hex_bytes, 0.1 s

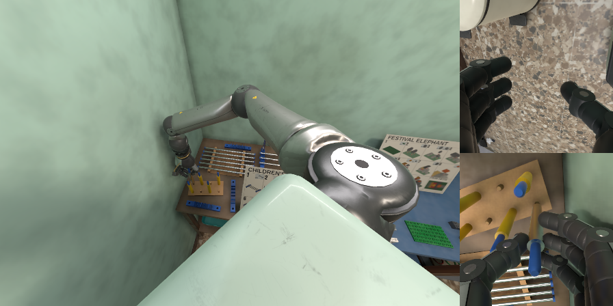R -209 692 418, -1 100 -1, -97 -1 24, 11, tips 0 -15 145, 23 11 146, 0 13 144, -23 4 144. L -75 1091 -469, 2 91 -41, 25 39 89, 50, tips 0 34 145, 23 -33 147, 0 -33 147, -23 -33 147. Base. Head -41 52. Camera 1615, 0 78 62, 100 0 0

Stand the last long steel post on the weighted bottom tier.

75A7A87AF800800800FFF8008008008008008008008008008008008008008008008008008009A9800800800800800800800800800800800800800800800800800
